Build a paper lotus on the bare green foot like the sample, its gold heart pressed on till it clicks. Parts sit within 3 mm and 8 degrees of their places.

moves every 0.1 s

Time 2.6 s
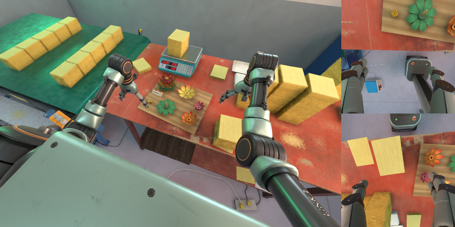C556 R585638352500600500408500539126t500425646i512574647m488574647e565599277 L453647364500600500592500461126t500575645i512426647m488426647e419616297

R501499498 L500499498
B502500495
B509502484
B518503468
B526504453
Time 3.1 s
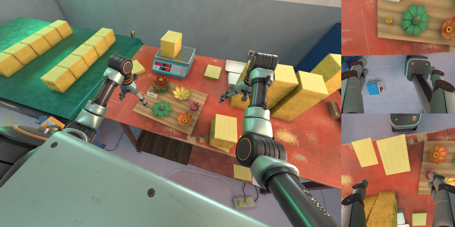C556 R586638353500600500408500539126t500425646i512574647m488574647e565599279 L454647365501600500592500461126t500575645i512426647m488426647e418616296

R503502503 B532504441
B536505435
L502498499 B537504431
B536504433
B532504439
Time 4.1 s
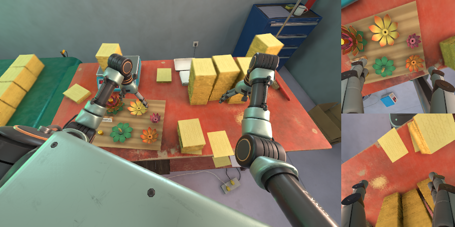C557 R584639351500600499408500539126t500425646i512574647m488574647e564599275 L453647363500600500592500461126t500575645i512426647m488426647e418616295

hold
hold
hold
hold
hold
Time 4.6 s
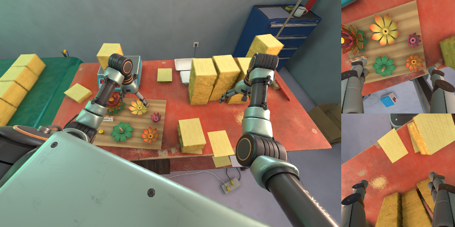C556 R585639352500600499408500539126t500425646i512574647m488574647e565599277 L453647364500600500592500461126t500575645i512426647m488426647e419616297

hold
hold
hold
hold
Lt500505497i500495497m500495497
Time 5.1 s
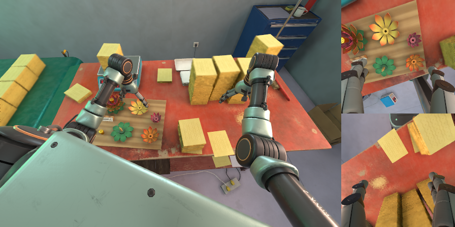C556 R585638352500600500408500539126t500425646i512574647m488574647e565599277 L453647364500600500592500461126t500575645i512426647m488426647e419616297

Lt500515491i500485492m500485492
Lt500523484i500477486m500477486
Lt500522483i500477485m500477485
hold
Lt500506494i500492494m500492494
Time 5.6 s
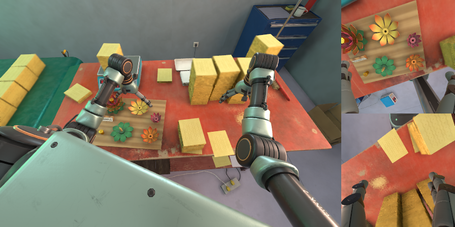C556 R585638352500600500408500539126t500425646i512574647m488574647e565599277 L453647364500600500592500461126t500601627i512400630m488400630e419616297

hold
hold
L499508505501494500500t500495504i500506503m500506503
L498519513502486500500t500488510i500514508m500514508
L496529519503479501500t500488510i500512507
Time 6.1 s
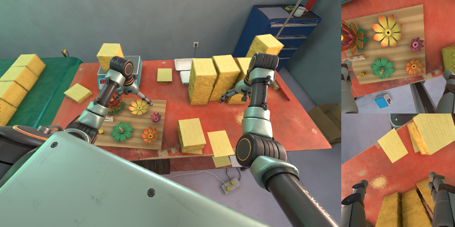C556 R585638352500600500408500539126t500425646i512574647m488574647e565599277 L452653368500600502597500474126t500595632i512407634m488407634e420617297

L494535523504475501500t500489509i500512508m500512508
L493540526505472501500t500497502i500502501m500502501
L492541527505471501500t500489506i500510505m500509505
L492540526505472501500t500498501i500502501m500502501
L493538525506473501500t500489506i500509505m500509505
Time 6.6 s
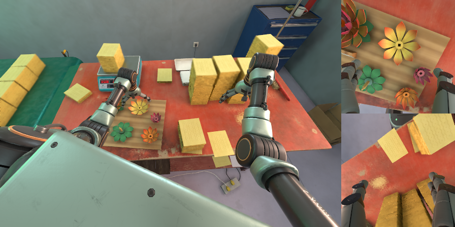C556 R585638352500600500408500539126t500425646i512574647m488574647e565599277 L449673381497600507598502521126t500583640i512417640m488416640e429618300

L495534522505475500500t500502500i500499501m500500501
L495527518504479500500t500496502i500503502m500503502
L497519513503486501500t500484506i500512505m500513505
L498512508503491501500t500502499i500499500m500499500
L499505503502495500500
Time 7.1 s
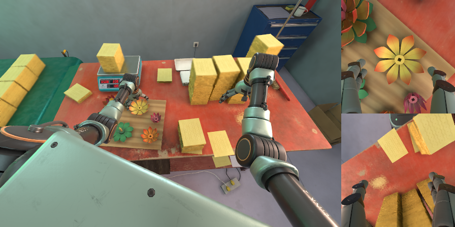C556 R585638351500600500408500539126t500425646i512574647m488574647e565599276 L446687391493599511585500553126t500577644i512422644m488422644e437615306

Li500493497
hold
hold
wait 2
L501497498
hold
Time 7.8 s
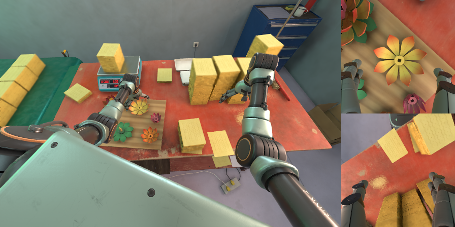C556 R585638352500600500408500539126t500425646i512574647m488574647e565599277 L446688391493599512584500554126t500584640i512417641m488417642e437615306

hold
L501498498
hold
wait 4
L498505501504500503500
L497514503508500506500
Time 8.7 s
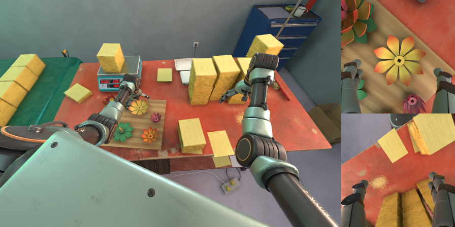C556 R585638352500600500408500539126t500425646i512574647m488574647e565599277 L446688392491599514584500554126t500584640i512417641m488417642e437616306

L497524501507501505500
L498529500505501503500
L499525500503500502500
L500517500
L501508499
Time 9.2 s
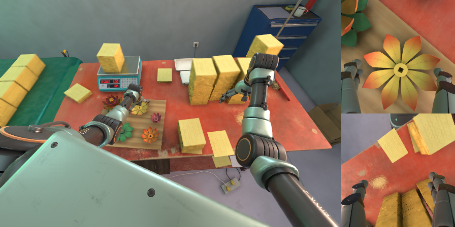C556 R585638352500600500408500539126t500425646i512574647m488574647e565599277 L445701393486597522585501553126t500584640i512417641m488417642e442616306

hold
hold
hold
hold
Lt500493504i500506503m500506503
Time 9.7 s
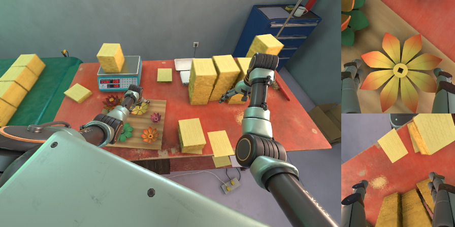C556 R585638352500600500408500539126t500425646i512574647m488574647e565599277 L445702393486597522585501553126t500584640i512417641m488417642e442616306

hold
Li500505503
Lt500497502i500504502m500504502
Li500503502m500503502
Lt500498501i500504502m500503502
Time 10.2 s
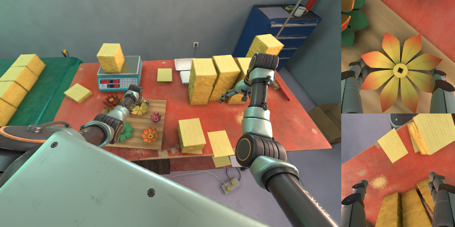C556 R585638352500600500408500539126t500425646i512574647m488574647e565599277 L445702393486597522585501553126t500577645i512424645m488424645e442616306

Lt500496501m500503501
Lt500496501i500504501m500504501
Lt500496500i500506500m500506500
Lt500497500m500505500
Lt500501500i500499500m500505500
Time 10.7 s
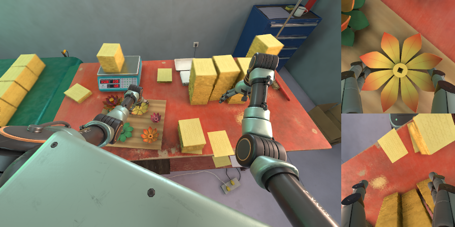C556 R585638352500600500408500539126t500425646i512574647m488574647e565599277 L445702393486597522585501553126t500573645i512429646m488431646e442616306

Lt500500501i500498501m500505500
Lt500497501i500504501m500501500
Lt500491503i500509502m500502501
L500497499t500492502i500508501m500501501
L500495499i500505501m500503501
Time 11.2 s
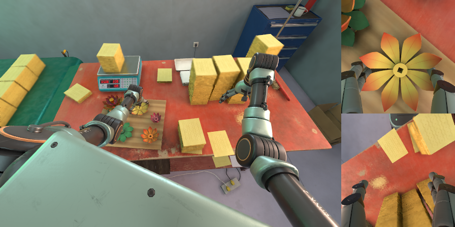C556 R585638352500600500408500539126t500425646i512574647m488574647e565599277 L445702393486597522585501553123t500572646i512430646m488433647e442616306

L500490497m500503501
L501484494500501500500
L502479487500502500500i500505502
L504475476500504500500
L505473467500506500500
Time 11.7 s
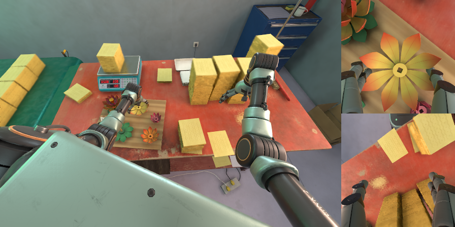C556 R585638351500600500408500539126t500425646i512574647m488574647e565599276 L446692386486596522587501549122t500571646i512430646m488434647e436621297

L506474459500507500500
L507476455500508500500
L507478456500508500500
L507480459500508500500
L506483465499507499500
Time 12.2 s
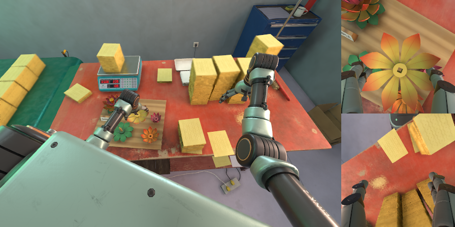C556 R585638352500600500408500539126t500425646i512574647m488574647e565599277 L449680363490596525593500536121t500570646i512431646m488435647e423626277

L504486472499505499500
L503490480500503500500
L503494487500502500500i500506501
L502497494
hold
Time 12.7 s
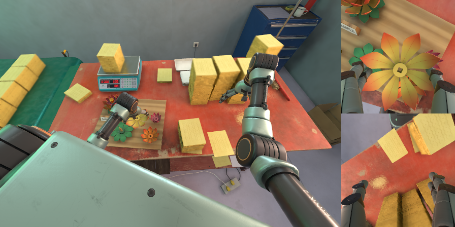C556 R585638352500600500408500539126t500425646i512574647m488574647e565599277 L450677356492596525595500532120t500570646i512432646m488435647e419626271

hold
hold
L500498499
hold
hold
L500499499t500495501i500505501m500502500
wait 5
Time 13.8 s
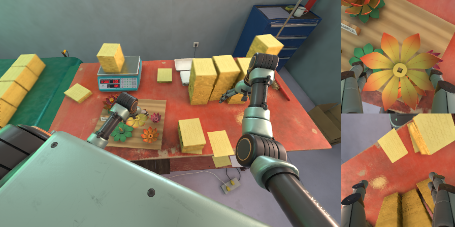C556 R585638352500600500408500539126t500425646i512574647m488574647e565599277 L450677356492597525595500532118t500569646i512433646m488436647e418626271

L494499496499501500500
L487499494
L482499493499501499500
L481499492
L480500491499501499500
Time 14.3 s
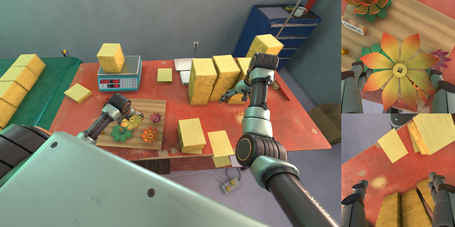C556 R585638352500600500408500539126t500425646i512574647m488574647e565599277 L443677353493597523595500530117t500569646i512433646m488436647e408621270

L480500492498501499500
L479501491
L479501491499501499500
L480502491498501499500t500495501i500507502m500502500
L480503492498501499500
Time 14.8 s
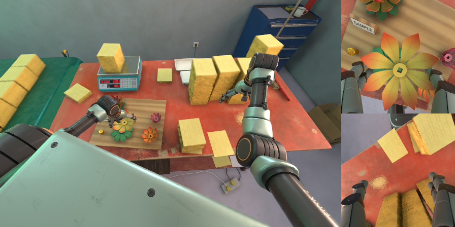C556 R585638352500600500408500539126t500425646i512574647m488574647e565599277 L432678349495598520596499529117t500569646i512433646m488437647e393609271

L481504492
L483504493499501500500
L487505494
L489506495
L492507495499500499500
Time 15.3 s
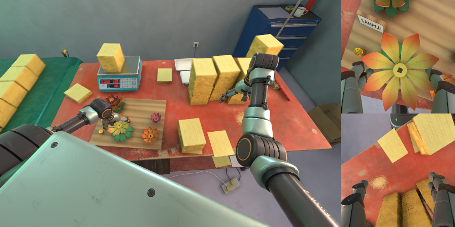C556 R585638352500600500408500539126t500425646i512574647m488574647e565599277 L423682346496598518596499528116t500569646i512434647m488438647e386601270

L495507496
L498507498
L500506499
L501505499
L501505499
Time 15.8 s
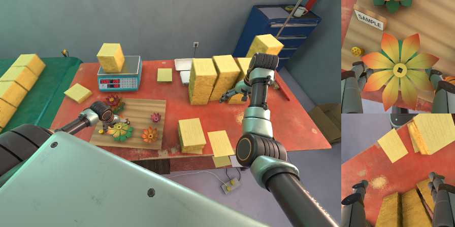C556 R585638352500600500408500539126t500425646i512574647m488574647e565599277 L422686346497598518596498528116t500569646i512434647m488438647e387603269

L501505499
L500506498
L500506498
L500507499
L500508499
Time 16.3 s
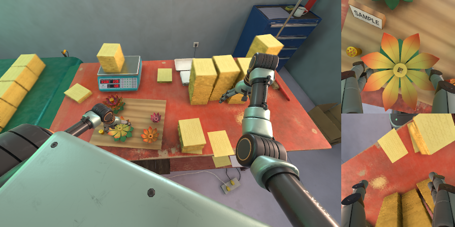C556 R585638352500600500408500539126t500425646i512574647m488574647e565599277 L422690346497598518596498528116t500569646i512434647m488438647e390607268

L500509499
L501509498
L500508498
L500507499
L500507499
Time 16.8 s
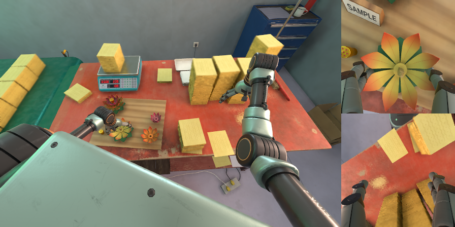C556 R585638352500600500408500539126t500425646i512574647m488574647e565599277 L422696346497598518596498528116t500569646i512434647m488438647e394610267

hold
Lt500496501i500504501
L500499499
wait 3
Lt500498500i500502500
Lt500501500i500500501
Lt500502500i500498500m500498500
Lt500503500i500497500m500497500
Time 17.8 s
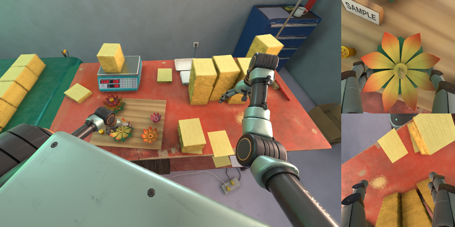C556 R585638352500600500408500539126t500425646i512574647m488574647e565599277 L422696346497598518596498528119t500571645i512434647m488437647e395611266

Lt500503500i500496500m500495500
Lt500506499i500492499m500490499
Lt500512495i500487495m500484495
Lt500509495
Lt500506497
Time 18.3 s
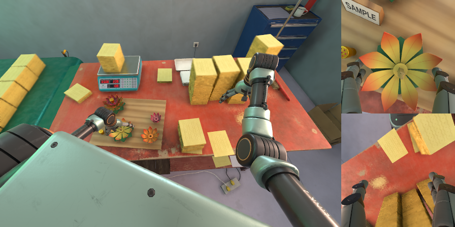C556 R585638352500600500408500539126t500425646i512574647m488574647e565599277 L422696346497598518596498528126t500582642i512421644m488422644e395611266

Lt500502499
Li500498499m500498499
Li500499500
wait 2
L500493499
L500481499
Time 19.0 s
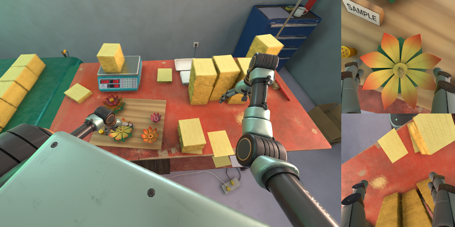C556 R585638352500600500408500539126t500425646i512574647m488574647e565599277 L422694346497598518596498528126t500584641i512418642m488418642e394611266

L503468498
L508459497499499500500
L521464496497498501500
L537482494495496502500
L549497493494494502500
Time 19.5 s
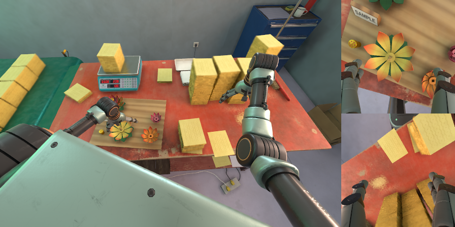C556 R585638352500600500408500539126t500425646i512574647m488574647e566599277 L434680344494599513595501532126t500584641i512418642m488418642e393609270

L552506493493494502500
L552510492493494503500
L551512492493494503500
L547510492493494502500
L541509493494495501500
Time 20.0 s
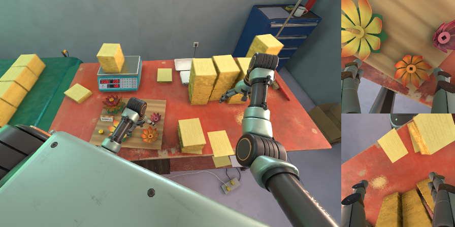C556 R585638352500600500408500539126t500425646i512574647m488574647e565599277 L458685340490599500591510541126t500584641i512418642m488418642e431630268

L532507494496496501500
L521504496498497501500
L511502497
L504501498
L501499499500500500500
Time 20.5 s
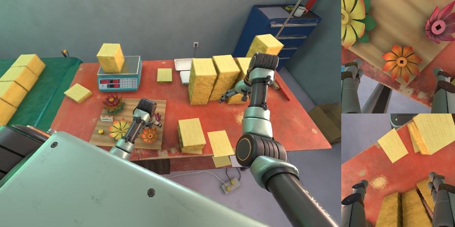C556 R585638352500600500408500539126t500425646i512574647m488574647e565599277 L468688339488599495589513545126t500584641i512418642m488418642e444632268

L500499499
hold
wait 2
L499500499
hold
hold
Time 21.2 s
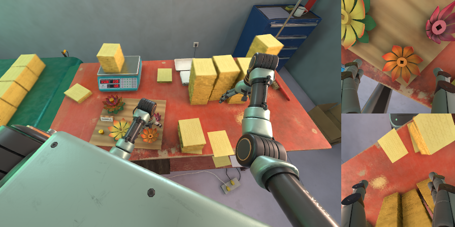C556 R585638352500600500408500539126t500425646i512574647m488574647e565599277 L468688339488599495589513545126t500584641i512418642m488418642e444632268

hold
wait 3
L502506497t500490505i500509505m500508505
L504513495499500500500t500487505i500513505m500511505
L503518495t500488504i500513504m500512504
L501518498t500493501i500511501m500512501
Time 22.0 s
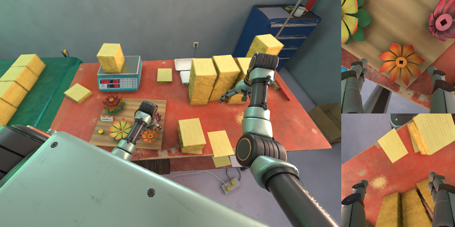C556 R585638352500600500408500539126t500425646i512574647m488574647e565599277 L469693337488599493589513545126t500572645i512429647m488428646e445632268

L500516499i500505500m500506500
L500511499i500504500m500505500
L500505499t500498500i500503500m500504500
Lt500497500i500503500
Lt500496500
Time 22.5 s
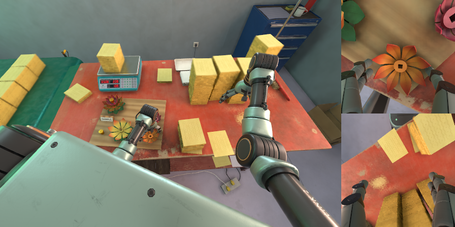C556 R585638352500600500408500539126t500425646i512574647m488574647e565599277 L469699337488599494589513545112t500567646i512437647m488438647e446632268

Lt500497500i500499500
Lt500496501i500503501m500504501
Lt500494500i500507500m500507500
Lt500489500i500511500m500511500
Lt500490499i500510499
Lt500496500i500499500m500504500
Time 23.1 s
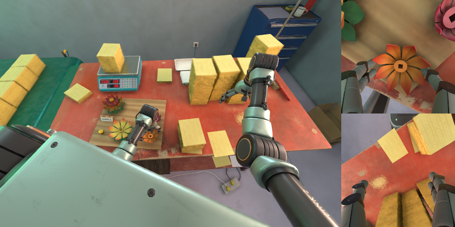C556 R585638352500600500408500539126t500425646i512574647m488574647e565599277 L469699337488599494589513545096t500558646i512445647m488445647e446632268

Lt500501500i500500501m500501500
Lt500498502i500503501m500504501
Lt500495502i500506501m500505501
Li500505500
L500497499t500492500i500507500m500506500
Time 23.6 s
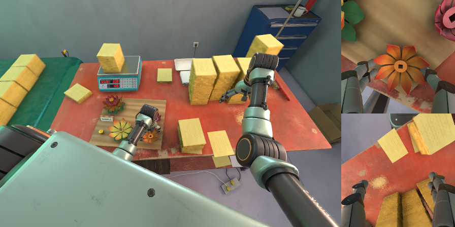C556 R585638352500600500408500539126t500425646i512574647m488574647e565599277 L469699337488599494589513545095t500558647i512445647m488447647e446632268

L500493499
L497487500500501500500t500492500m500506500
L493482501500503500500t500492500i500507500m500506500
L483476503500509500500
L472474505500514500500
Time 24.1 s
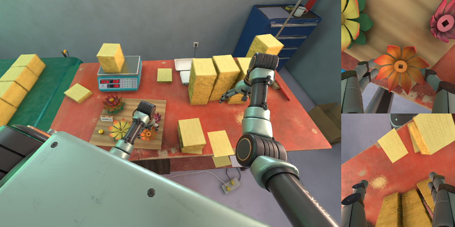C556 R585638352500600500408500539126t500425646i512574647m488574647e565599277 L465691338488599495591513538092t500557646i512447647m488449647e441632268

L466477506500516500500
L464480507500517500500
L464482507500517500500
L466483507500517500500t500491500i500508500m500507500
L470485506500515500500
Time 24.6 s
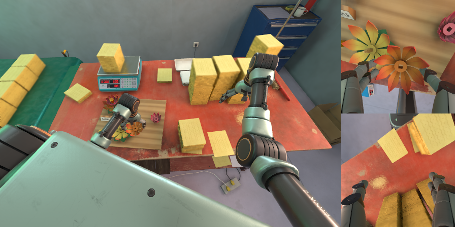C556 R585638352500600500408500539126t500425646i512574647m488574647e565599277 L447680343487599499599513507090t500556646i512447647m488450647e419626272

L476488504500512500500
L483490503500508500500
L488493501500505500500
L494496500500503500500
hold
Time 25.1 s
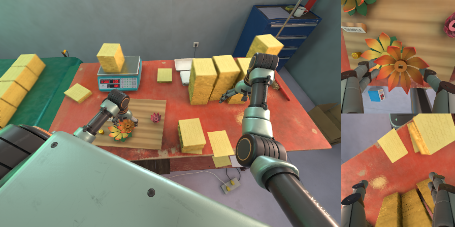C556 R585638352500600500408500539126t500425646i512574647m488574647e565599277 L438676345487599501599513493089t500555645i512448647m488451647e407619274

hold
hold
hold
hold
hold
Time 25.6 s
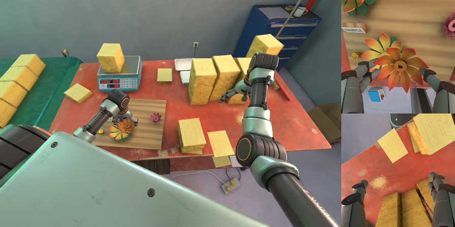C556 R585638352500600500408500539126t500425646i512574647m488574647e565599277 L438676345487599501599513493088t500555645i512448647m488452647e407619274

L494499500499500500500
L488499500498500500500
L484500501497500499500
L482500501496501499500
L482501501496501500500
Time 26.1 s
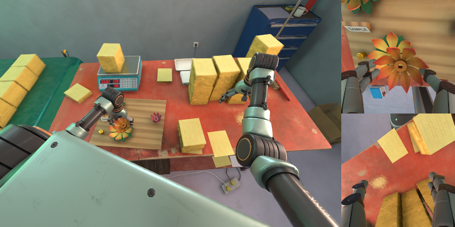C556 R585638352500600500408500539126t500425646i512574647m488574647e565599277 L431677346488599496599512492088t500555645i512448647m488452647e402615277

L483502501497500500500
L485503500497500499500
L486503500497501499500t500492501m500503500
L490505500498501500500
L494506500
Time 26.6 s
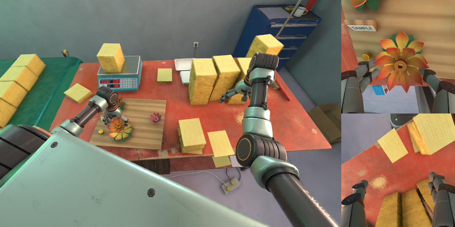C556 R585638352500600500408500539126t500425646i512574647m488574647e565599277 L423679347489599490599510490087t500555646i512448647m488452647e399611279

L498506499t500494500
L500505498t500495500i500506500m500502500
L500506498
L500506498t500496501i500505500m500501500
L501505499500500500500
